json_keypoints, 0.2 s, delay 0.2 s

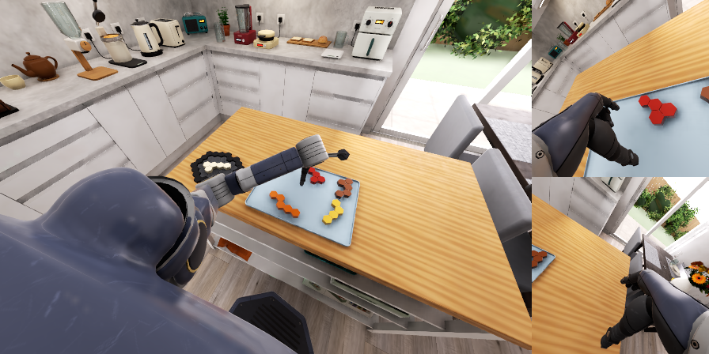R 514 -269 1156, 0 0 -100, 100 0 0, 96, tips 15 -12 123, 21 106 124, 4 106 125, -13 107 122, -28 104 102. L 544 202 927, 1 1 -100, -81 -58 -1, 62, tips 15 6 124, 15 -99 126, 6 -44 74, -10 -40 66, -21 -39 60. Base. Head 35 50. Camera 97 44 1435, 53 37 -76, 58 -82 0
{"right": {"points": [514.2, -268.9, 1275.8, 456.0, -268.9, 1155.9, 572.0, -269.0, 1155.7], "thumb": [14.9, -12.0, 123.1], "index": [21.1, 105.6, 124.2], "middle": [3.9, 106.3, 125.3], "ring": [-12.5, 106.7, 121.6], "little": [-28.1, 104.4, 102.2]}, "left": {"points": [542.9, 201.4, 1046.6, 510.7, 178.1, 926.1, 577.4, 226.1, 927.0], "thumb": [15.1, 5.7, 124.4], "index": [15.4, -99.3, 125.6], "middle": [6.3, -43.6, 74.0], "ring": [-9.9, -39.9, 65.7], "little": [-21.0, -39.4, 59.6]}, "base": [0.0, 0.0, 0.000], "head": [0.618, 0.867]}

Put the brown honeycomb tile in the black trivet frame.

{"right": {"points": [514.1, -269.4, 1275.7, 456.0, -269.4, 1155.8, 572.0, -269.4, 1155.7]}, "left": {"points": [587.4, 92.6, 1045.3, 552.4, 73.7, 925.0, 624.6, 112.0, 925.7], "thumb": [15.2, 5.6, 124.4], "index": [15.5, -99.3, 125.6], "middle": [6.4, -43.2, 73.4], "ring": [-9.9, -39.9, 65.9], "little": [-20.7, -39.4, 59.6]}, "base": [-0.2, -0.1, 0.000]}
